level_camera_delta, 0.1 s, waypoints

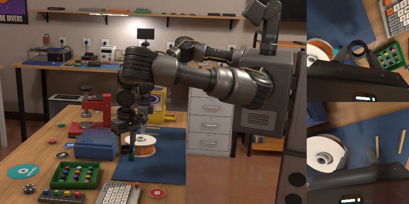R -30 574 1469, 0 100 -1, 10 1 100, 49. L -90 538 1168, 0 100 0, -73 0 -68, 57. Camera 643, 1 29 96, 100 -3 0

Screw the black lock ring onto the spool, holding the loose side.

R500510494500500500500 L500501499500501500489
